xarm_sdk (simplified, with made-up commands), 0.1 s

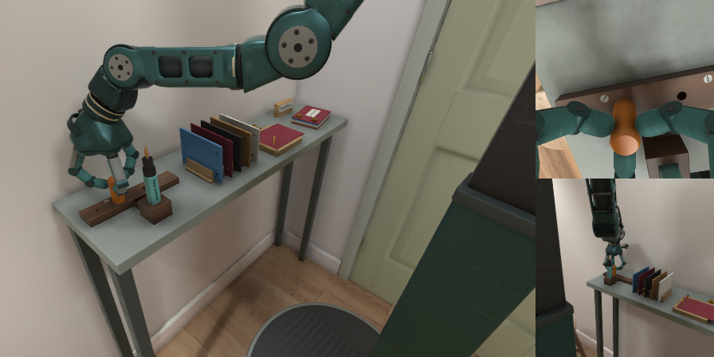R 434 333 49, 0 -1 -100, -55 -83 1, 20, tips 0 -18 137, 16 9 137, -16 9 137. Base. Camera -99 470 412, 56 -61 -55, -70 -71 8
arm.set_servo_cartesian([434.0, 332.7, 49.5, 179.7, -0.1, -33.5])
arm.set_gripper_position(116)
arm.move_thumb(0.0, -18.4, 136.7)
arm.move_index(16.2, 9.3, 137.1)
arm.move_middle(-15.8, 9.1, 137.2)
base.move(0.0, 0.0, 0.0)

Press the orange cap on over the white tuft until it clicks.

arm.set_servo_cartesian([433.9, 332.1, 50.0, 179.7, -0.1, -33.5])
arm.set_gripper_position(27)
arm.move_thumb(0.0, -17.9, 135.2)
arm.move_index(12.7, 7.4, 134.1)
arm.move_middle(-12.4, 7.2, 134.2)
